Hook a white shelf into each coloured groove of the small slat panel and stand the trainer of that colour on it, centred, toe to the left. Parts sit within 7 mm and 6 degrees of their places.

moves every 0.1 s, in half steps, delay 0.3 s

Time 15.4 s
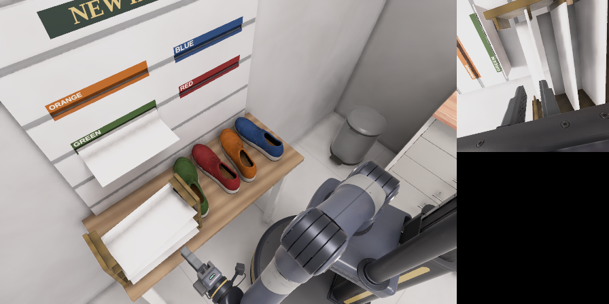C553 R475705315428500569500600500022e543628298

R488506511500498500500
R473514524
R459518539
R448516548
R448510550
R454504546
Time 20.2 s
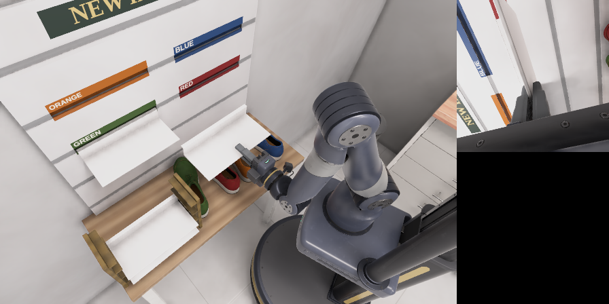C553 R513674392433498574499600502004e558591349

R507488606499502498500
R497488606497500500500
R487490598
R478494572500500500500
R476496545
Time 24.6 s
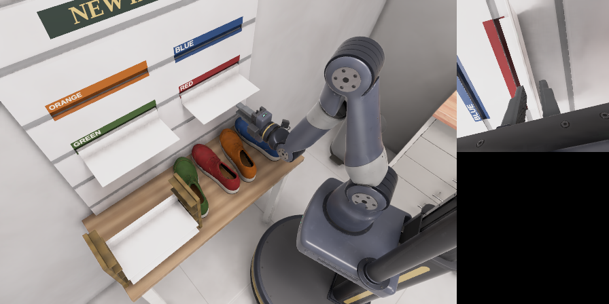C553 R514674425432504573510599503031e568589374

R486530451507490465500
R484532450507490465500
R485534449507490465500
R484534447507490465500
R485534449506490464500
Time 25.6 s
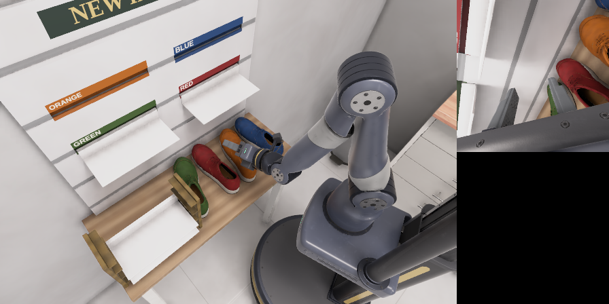C553 R506691399434539564565573522048e567587359

R487536448505488466500
R488536449505488466500
R488536449506486464500
R489536451506486464500
R491536450505488466500
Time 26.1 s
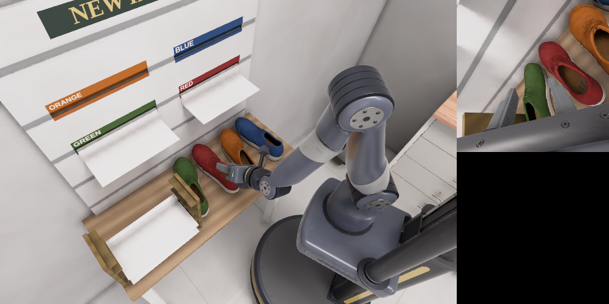C553 R502703382444557560583544535048e561589349

R491536450505488466500
R490536453505486466500
R493534456504486468500
R495524466504490475500
R496514478503494483500
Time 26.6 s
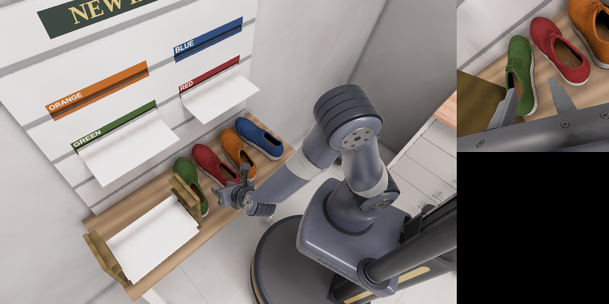C553 R499713368458570558587513547048e555594341

R500508490
hold
hold
hold
hold
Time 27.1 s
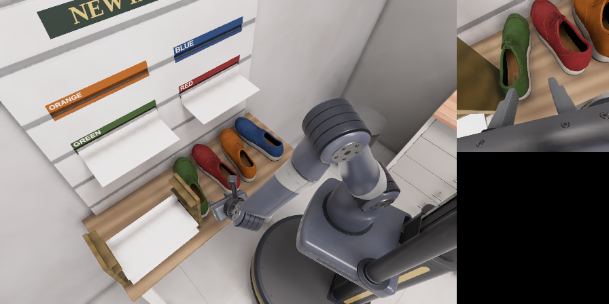C553 R498717363465574557586500552048e551596338

hold
hold
R502498503
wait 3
R489504515
R475512533
R461520553
R453526561
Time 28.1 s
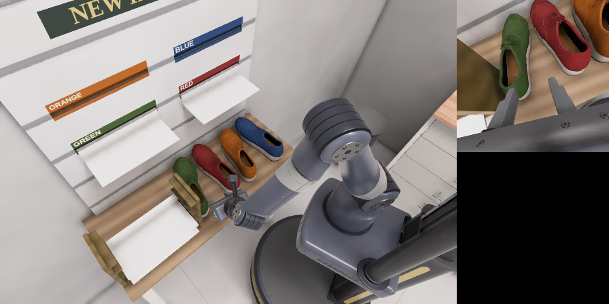C553 R498717363465574557586500552048e551597339

R459540552
R468550538
R483552525
R497548517
R514528512
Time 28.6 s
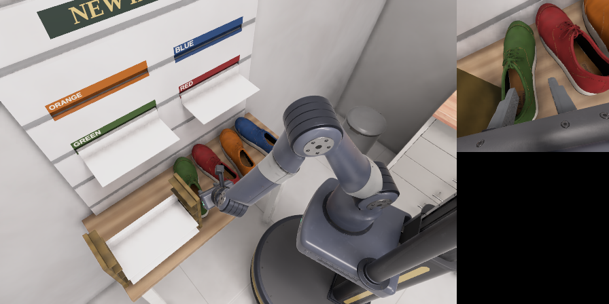C553 R487726376465574557586500552048e539606347

R529508513
R538500515
R535496514499500498500
R516474505
R500452493501500502531
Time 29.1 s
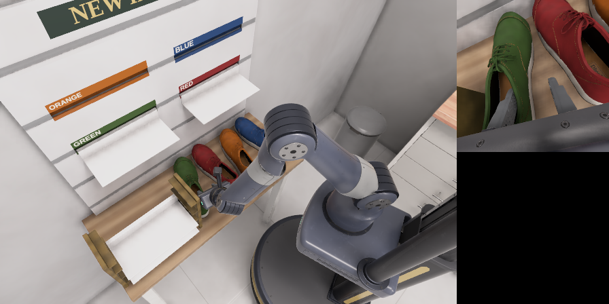C553 R489734381465574557585501552048e535610349

R495438484505500504500
R496436481509498506500
R494452482517496510500
R491470484522494514500
R488482487519494513500
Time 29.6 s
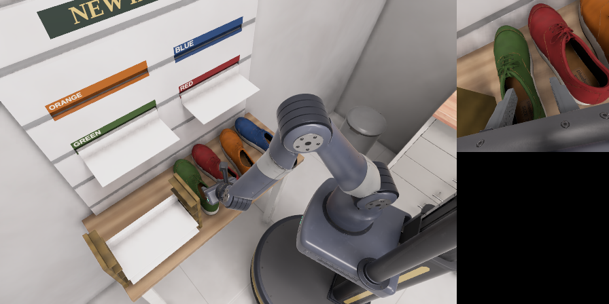C553 R491723380464572559585501552062e544601347

R491486491514496509500
R498492497
hold
hold
R493510510500502500504
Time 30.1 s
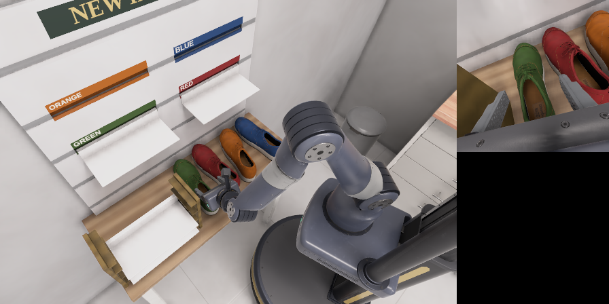C553 R488717376455558567583500556079e543603342

R482524520
R476538528501502502500
R476546528
R479546522498502501500
R486544518
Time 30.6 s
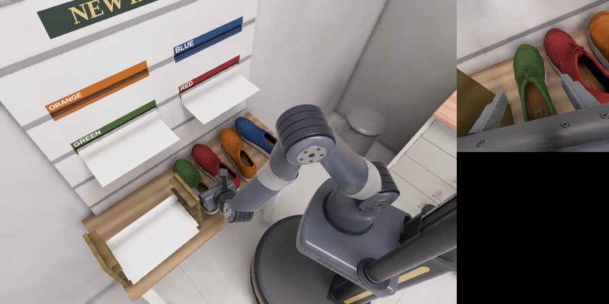C553 R485722379455558568584500555083e538607343

R489538515
R494528512
R497516507
hold
hold
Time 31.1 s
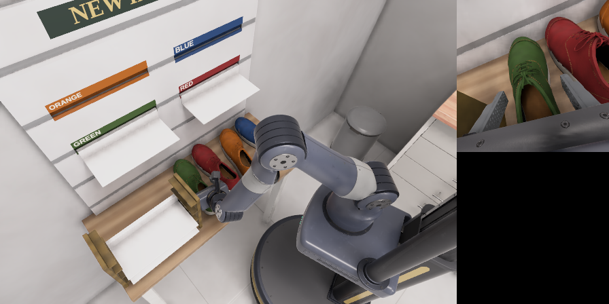C553 R480733384456558568584501554083e530617346

R503498500500498500463
hold
R501498502
hold
hold
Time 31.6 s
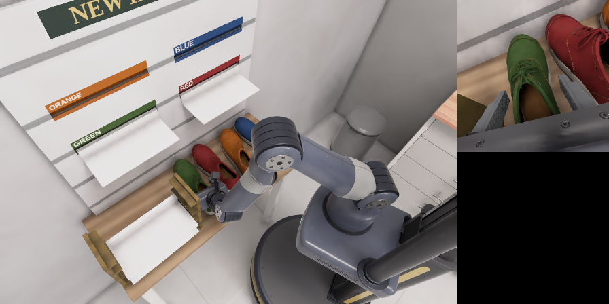C553 R480734384455558568584501555069e529618347

hold
hold
hold
hold
R507478500500500500490
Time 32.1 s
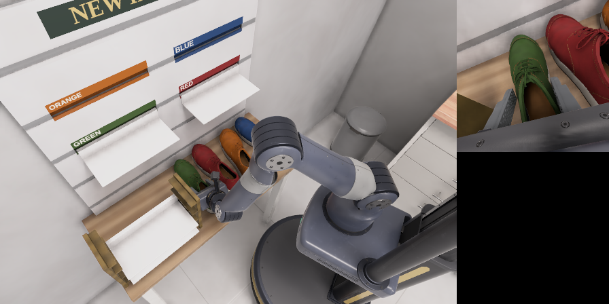C553 R480734384455558568584501555054e529618347

R513456498500498500500
R520432493499488506500
R527420490499476508500
R538414487497468510500
R542416487498466511500
R546418489500466510500
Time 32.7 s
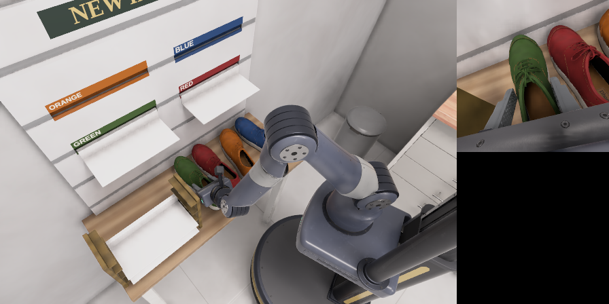C553 R484721383447558562578504563054e539606348

R547420490500466510500
R547420493500466510500
R546424492501466509500
R539426486503466510500
R532428482503466510500
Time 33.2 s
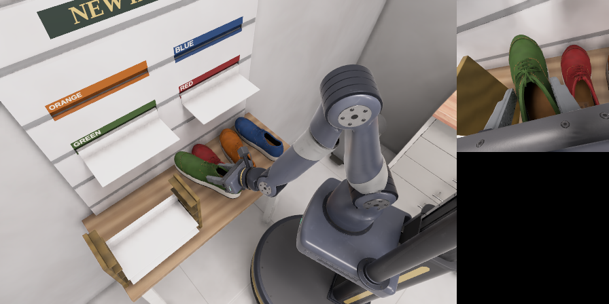C553 R496698380425552540552511585054e566587355

R518434477503464508500
R500440473505464506500
R480442472505464506500
R461442477505464506500
R440440482506464505500
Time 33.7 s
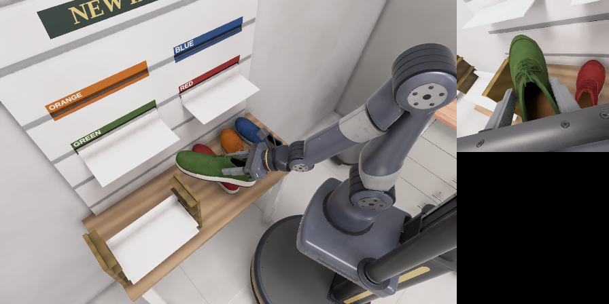C553 R503680374412546513520512597054e593579355

R426440490506466505500
R417442498506468505500
R412444504507468503500
R409448511507470500500
R410452516506472498500
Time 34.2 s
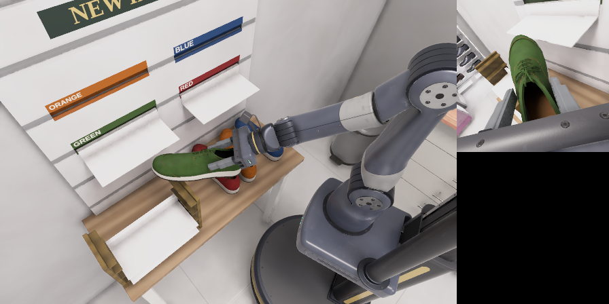C553 R486664369411542486487507599054e593579356

R410454518506472498500
R409456521508472497500
R412460524506472495500
R413466526507470493500
R429484529508474494500
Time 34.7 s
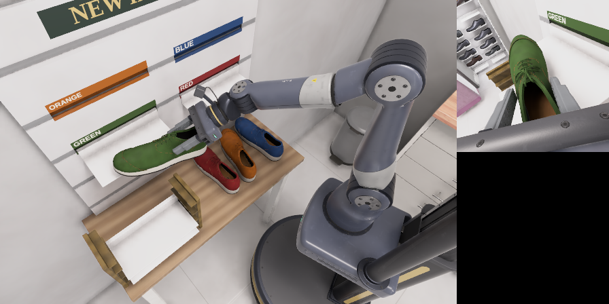C553 R461652373420547464460501591054e576584364

R445500530506480495500
R466514527502488499500
R478520524
R491512514
R498500504501502502500
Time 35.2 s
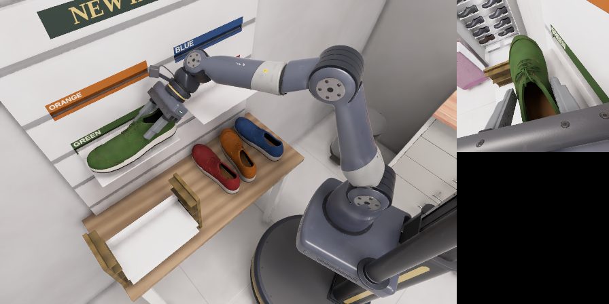C553 R443651380433555450440500580054e557595375

hold
hold
hold
hold
R504496499
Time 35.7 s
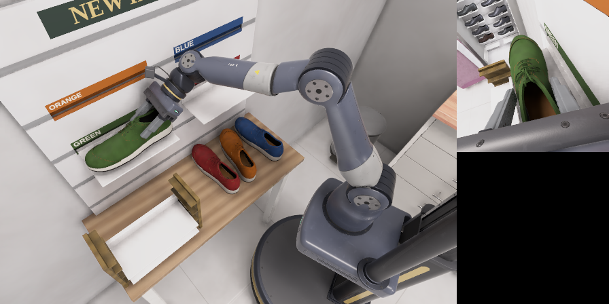C553 R441653382432555451441499581054e555597376

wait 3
R495506504
R489516505499500498500
R491522504
R497518502
hold
